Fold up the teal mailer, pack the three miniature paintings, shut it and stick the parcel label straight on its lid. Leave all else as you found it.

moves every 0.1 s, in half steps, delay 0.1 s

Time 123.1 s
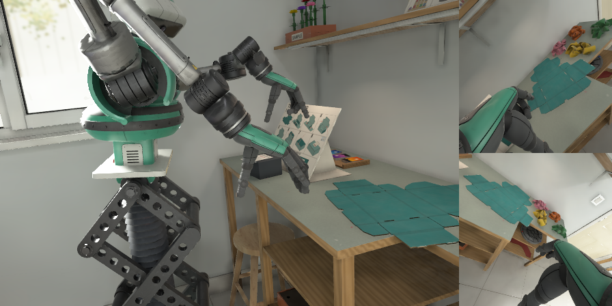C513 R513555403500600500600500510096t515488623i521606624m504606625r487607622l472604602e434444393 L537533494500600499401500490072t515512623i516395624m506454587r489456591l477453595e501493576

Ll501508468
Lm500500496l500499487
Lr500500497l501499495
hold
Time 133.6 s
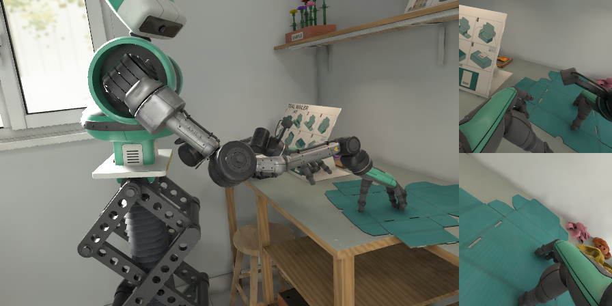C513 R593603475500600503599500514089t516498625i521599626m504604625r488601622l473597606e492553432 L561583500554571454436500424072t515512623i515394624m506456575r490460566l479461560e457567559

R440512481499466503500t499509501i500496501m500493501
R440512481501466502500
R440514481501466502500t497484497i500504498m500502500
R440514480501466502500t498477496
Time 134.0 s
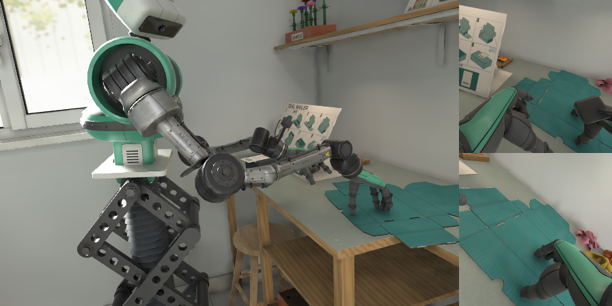C513 R582603473498600503593501536070t516510627i521595627m504597626r488601622l473597606e485556422 L561583500554570454436500424072t515512623i515394624m506456575r490460566l479461560e457567559

R440514481500466500500t498477495
R442512485499466503500
R440510486499466503500t500501500
R440508486500464504500t501506502m501493501
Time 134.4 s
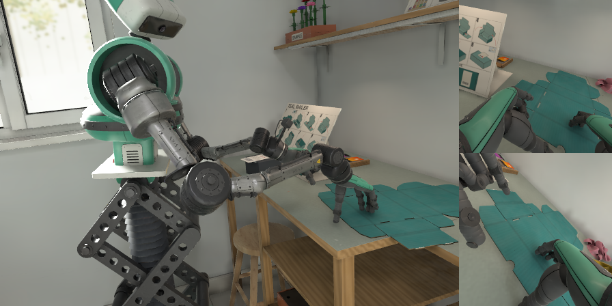C513 R572603469499600502583499555096t514486622i521600625m503606624r488601622l473598606e478556412 L561583500554571454435500424072t515512623i515394624m506456575r490460566l479461560e457567559

R450508488498472505500t501507502m501492501
R472508494498484505500m501492501
R488502498m501492501
R496488500m501491502
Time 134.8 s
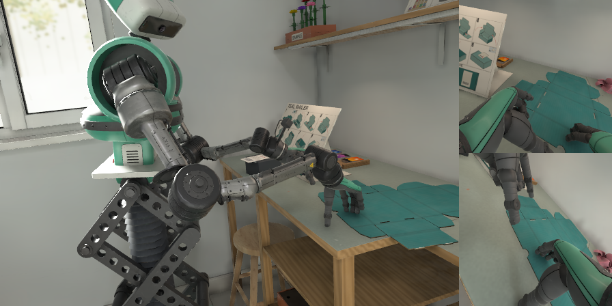C513 R564603467499600502574499567094t515493624i521600625m504604624r488601622l473598606e475556408 L561583500554571454436500424072t515512623i515394624m506456575r490460566l479461560e457567559

R497474499
R499464498m500498501
R499470498m500504499
R498482501
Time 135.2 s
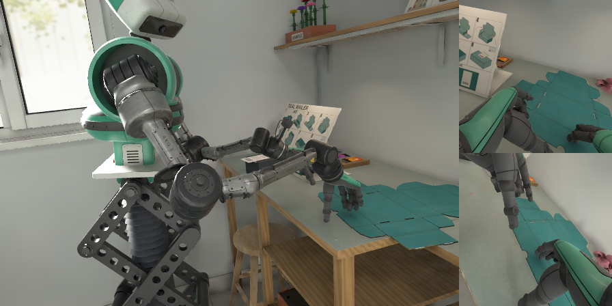C513 R564599467497600502574501568089t515494624i521600625m504596626r488601622l472598606e476554407 L562583500554571454436500424072t515512623i515394624m506456575r490460566l479461560e457567559

Rm500503499
R500500500
hold
hold
hold
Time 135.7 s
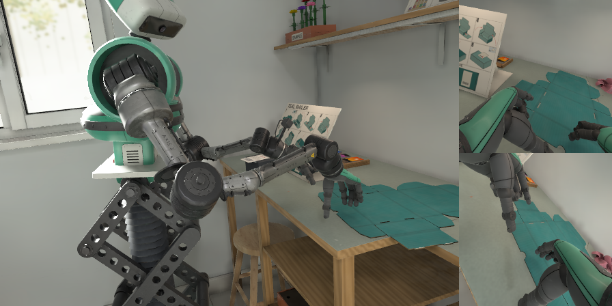C513 R564597467497600502573501568091t515494624i521600625m504600625r488601622l472598606e477554407 L562583500554571454436500424072t515512623i515394624m506456575r490460566l479461560e457567559

L500498500e510496509
Le511494511
hold
hold
hold
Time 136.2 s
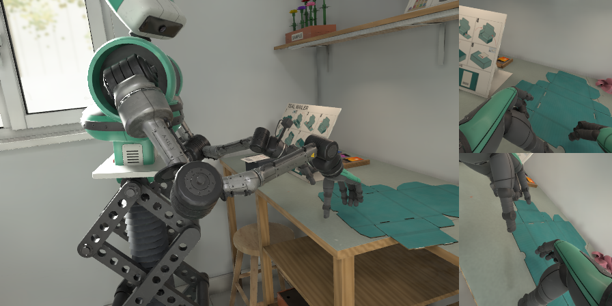C513 R564597467497600502573501568091t515494624i521600625m504600625r488601622l472598606e477554407 L562583500554571454436500424072t515512623i515394624m506456575r490460566l479461560e459566560

hold
hold
R501500502
hold
hold
R498498501
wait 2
R531498517508518508500t500503500i500496500m500497500r500497500l500497501
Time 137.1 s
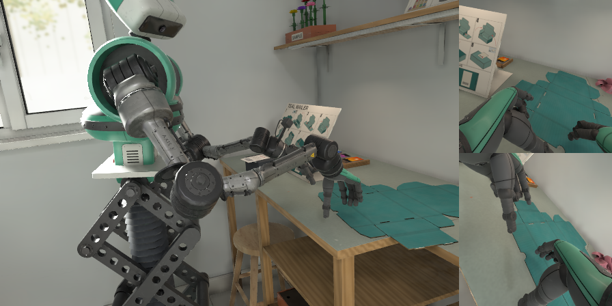C513 R564597467497600502573501568091t515494624i521600625m504600625r488601622l472598606e477554407 L562583500554571454436500424072t515512623i515394624m506456575r490460566l479461560e459566560

R563496532515536515500t500508500i500491500m500492500r500492500l500495502
R583492544518544518500t500512500i500489500m500488500r500488500l500495502
R583492544518546518500t500509501i500496501m500497500r500493500
R581492544520546518500t499500500i500498500m500499500r500499500l499498500
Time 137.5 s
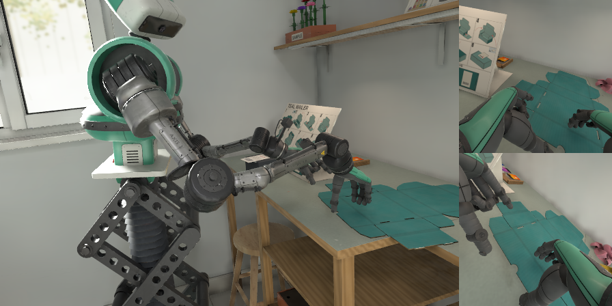C513 R575597474488599513587504550072t515503625i521590625m504590625r488591622l473590609e487553420 L562583500554571454436500424072t515512623i515394624m506456575r490460566l479461560e459566560

R576492542519546516500t500503500i500494500m500495500r500497500l499494500
R568496539517540515500t500508499i500490499m500488500r500491500l499491500
R557500533514534512500t500509499i500489500m500488500r500488500
R534508520508522508500t500510500i500495500m500495500r500494500l500498499
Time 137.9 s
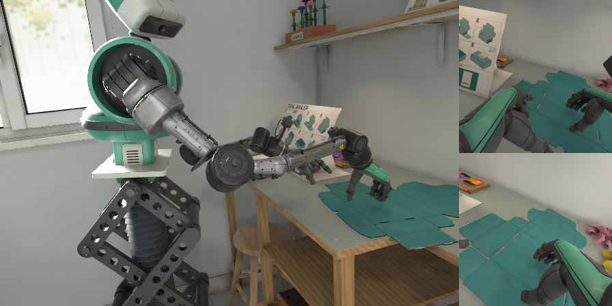C513 R589596483483594529597510524058t515510624i521582625m504583625r488584622l472581610e496548433 L562583500554571454436500424072t515512623i515394624m506456575r490460566l479461560e459566560

R514516507t500504500i500496500m500496500r500495500l500499500
R503522501t500503500
R500522500t500505500i500496500
R500522500t501516498i500491499m500496499
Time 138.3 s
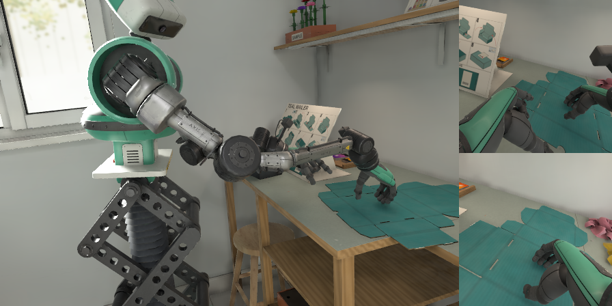C513 R592599484483593532598512517047t515516624i521577625m504578625r488578622l472579609e498547436 L562583500554571454436500424072t515512623i515394624m506456575r490460566l479461560e459566560

R500520500t500502500i500499500m500499500
Rt500496500i500503500
Rt499492501
hold
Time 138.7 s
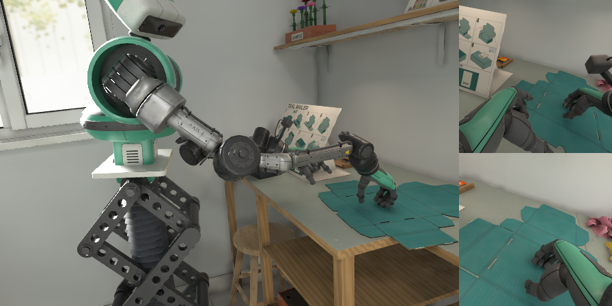C513 R593601484484593532598511517041t515520624i521575625m504576625r488576621l472579609e498547436 L561583500554571454436500424072t515512623i515394624m506456575r490460566l479461560e459566560

hold
R488510498r499502501
R478510494
R465510489r499502501
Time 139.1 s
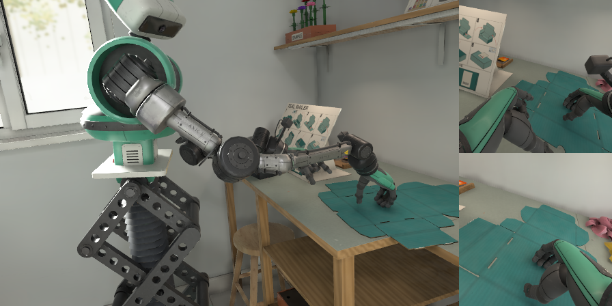C513 R592601484485594532598510517044t515517625i521576625m504576625r488579621l472579609e496549435 L562583500554571454436500424072t515512623i515394624m506456575r490460566l479461560e459566560

R455512484
R447512483r499497501
R442512481r499496501
R442512481r498495501
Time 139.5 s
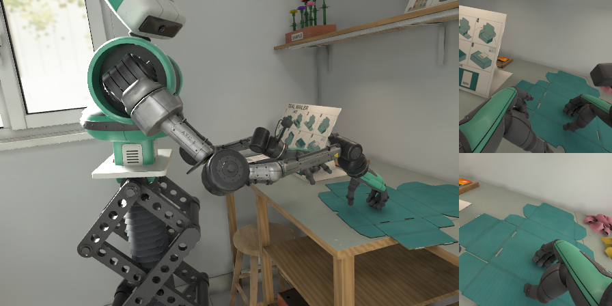C513 R583601482486594532598509517044t515517625i521576625m504576625r488581622l472579609e488555428 L561583500554571454436500424072t515512623i515394624m506456575r490460566l479461560e459566560

R442512481r498494500
R443512482r498493500
R443514482r499493500
R445512482
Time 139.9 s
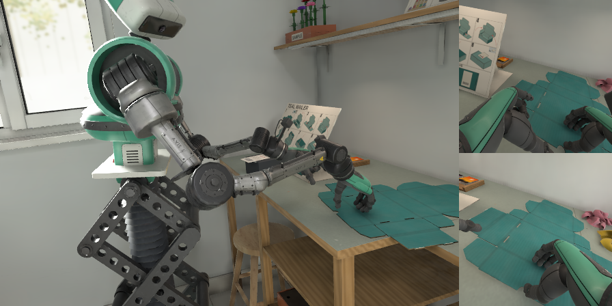C513 R573601478485594532598509517044t515517625i521576625m504576625r487577622l472579609e480559422 L562583500554571454436500424072t515512623i515394624m506456575r490460566l479461560e459566560

R444512480r500496500
R443510482
R443510482500500504500
R443510482r500499500
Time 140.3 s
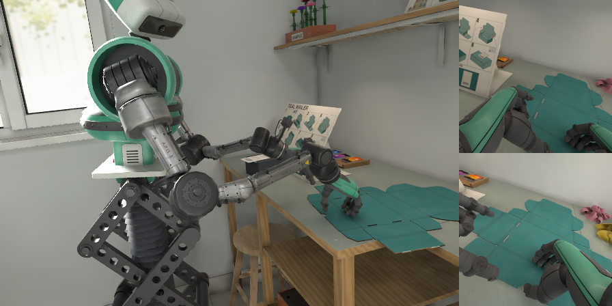C513 R562601475485594532598510517044t515517625i521576625m504576625r487575622l472579609e471561416 L562583500554571454436500424072t515512623i515394624m506456575r490460566l479461560e459566560

R447510483
R463510489
Rr499500501
hold
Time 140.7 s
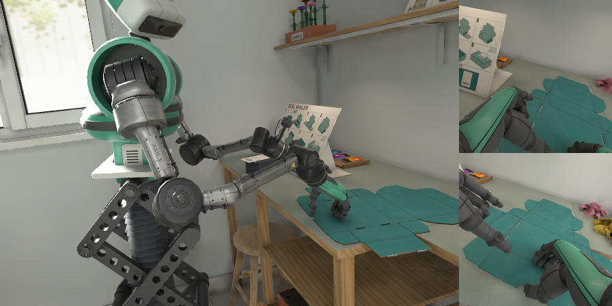C513 R556601473485594532598509517044t515517625i521576625m504576625r488576621l472579609e465562412 L561583500554571454436500424072t515512623i515394624m506456575r490460566l479461560e459566560

hold
R497498499
R499484498t500501500l500499500
R509476501i500499500
R526472505i500501500
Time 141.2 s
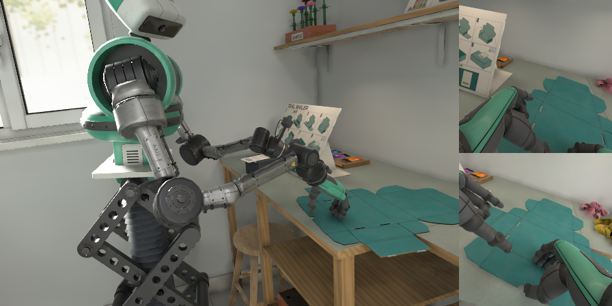C513 R555600473484593532598511517044t515517625i521576625m504576625r487576622l472579609e466562412 L562583500554571454436500424072t515512623i515394624m506456575r490460566l479461560e459566560

R556482514i500499500m500499500r501500499
R585490523i501500500m499500500
R602496527500498500500t500505499i500498500m500499500
R605498528t500501500m500499500l500499500
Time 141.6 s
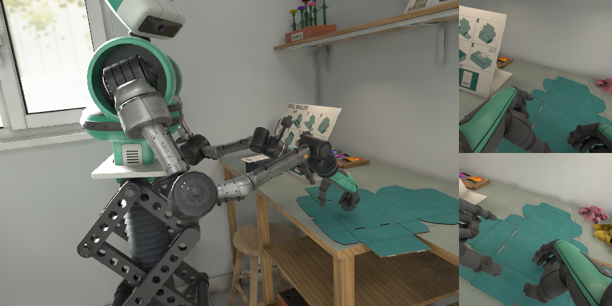C513 R568596476483593532598512518043t515518625i521576625m504576625r488575621l472578609e480558420 L561583500554571454436500424072t515512623i515394624m506456575r490460566l479461560e459566560

R605498528t500504499
R602498527t500499500
R585502523501500497500
R563506517
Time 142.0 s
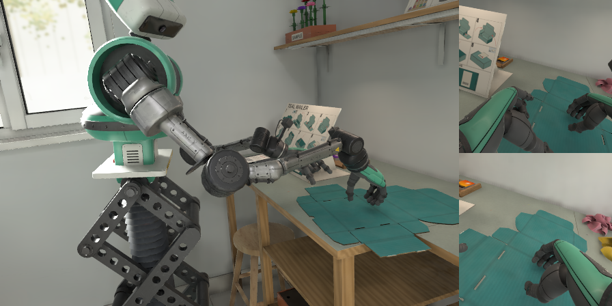C513 R588597481482593532597512519039t515521624i521574625m504575625r488575621l472577609e496549432 L562583500554571454436500423072t515512623i515394624m506456575r490460566l479461560e459566560

R536516509499500498500
R519520503
R508524499t500499500
R505520502
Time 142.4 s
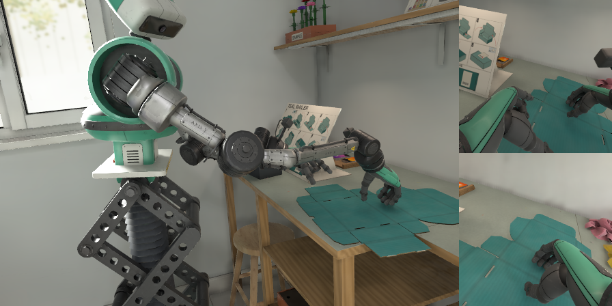C513 R595599483482593532597512519040t515520624i521574625m504575625r488575621l472577609e500545437 L562583500554571454436500424072t515512623i515394624m506456575r490460566l479461560e459566560

R500516500
R490514498
R477514492r499501501
R462514487r499501502
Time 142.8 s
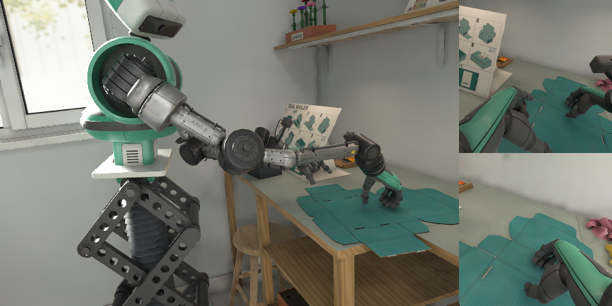C513 R595601483484593532598510519040t515519624i521574625m504575625r488576620l472577609e499546437 L561583500554571454436500424072t515512623i515394624m506456575r490460566l479461560e459566560

R452514483
R447514481r499497501
R447516481
R447516481r499494500
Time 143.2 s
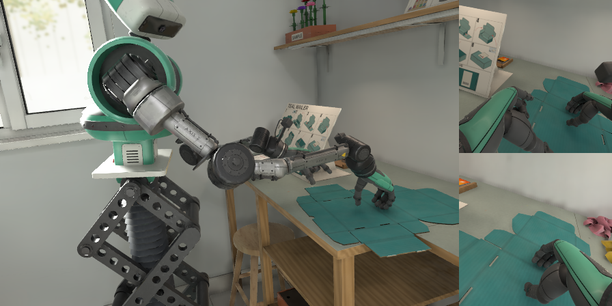C513 R587601480485594532598509519040t515519624i521574625m504575625r488579622l472577609e491553430 L561583500554571454436500424072t515512623i515394624m506456575r490460566l479461560e459566560

R447514483
R447514483r499495500
R447514483e464516465
R447514483
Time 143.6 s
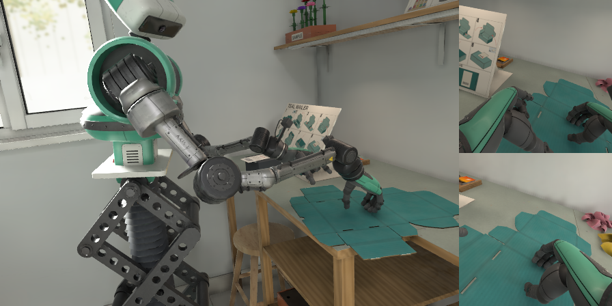C513 R578601477485594532598509519040t515519624i521574625m504575625r488576622l472577609e483557423 L561583500554571454436500424072t515512623i515394624m506456575r490460566l479461560e459566560

R447514483r498496500
R450514484
R464514491
R481512495r499497501
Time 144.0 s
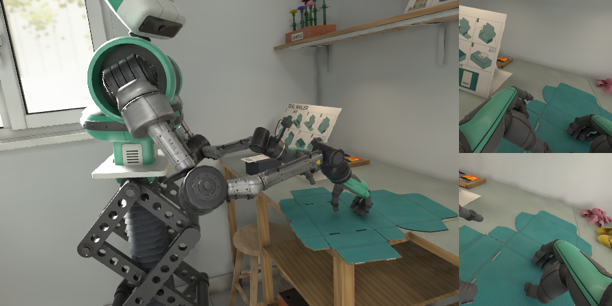C513 R570601474485594532598509519040t515519624i521574625m504575625r487574621l472577609e477559418 L561583500554571454436500424072t515512623i515394624m506456575r490460566l479461560e459566560

hold
Rr500498501
hold
R493506499t500502500r500499500l500499500 L509506496500510500500t500498501i500502501
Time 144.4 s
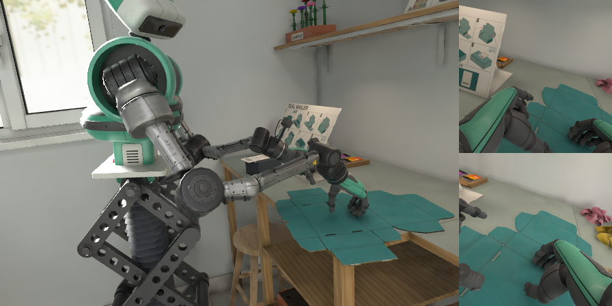C513 R569601474485594532598509519040t515519624i521574625m504575625r487574622l472577609e477559418 L562583500554571454436500424072t515512623i515394624m506456575r490460566l479461560e459566560

R488494498t501507499i500497500m500499500 L526518489500528500500t500489503i500511503m500500498r500499498l500500499
R485482500499502503500t501512498i500494499m500497499r500498500 L541528485500542500500t500496501i500504501m500501500r500499500l501500500
R478474500498502496500t500506500i500497500m500498500 L545532483500548500500t500488502i500510502m500500499r500500499l500500499
R457478501496500484500t499495501i500501500r501500500l500499500 L544530482500548500500t500501500i500496499m500500501r500500501l500500501
